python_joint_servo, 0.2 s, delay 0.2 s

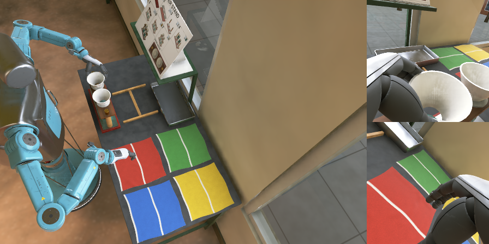R joints 46 78 -54 135 47 -63 52, 404 -287 173, 0 0 -100, 98 18 0, 87, tips 15 -4 124, 21 97 126, 4 97 125. L joints -14 69 3 130 92 -36 31, 365 208 203, -12 -77 -63, -99 14 1, 66, tips 14 -4 124, 21 -88 125, 4 -82 125. Torso joints 358. Base. Camera 405 -844 1500, 23 45 -86, 95 -29 10
right.servo_j([0.807, 1.364, -0.938, 2.364, 0.826, -1.096, 0.901])
right.gripper.move(0.087)
right.move_thumb(0.015, -0.004, 0.124)
right.move_index(0.021, 0.097, 0.126)
right.move_middle(0.004, 0.097, 0.125)
left.servo_j([-0.246, 1.197, 0.061, 2.267, 1.601, -0.629, 0.547])
left.gripper.move(0.066)
left.move_thumb(0.014, -0.004, 0.124)
left.move_index(0.021, -0.088, 0.125)
left.move_middle(0.004, -0.082, 0.125)
torso.move(0.358)
base.move(0.000, 0.000, 0.000)

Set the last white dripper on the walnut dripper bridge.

right.move_index(0.021, 0.098, 0.126)
left.servo_j([-0.242, 1.187, 0.043, 2.257, 1.596, -0.624, 0.532])
left.gripper.move(0.051)
left.move_thumb(0.017, -0.021, 0.124)
left.move_index(0.021, -0.077, 0.125)
left.move_middle(0.004, -0.078, 0.124)
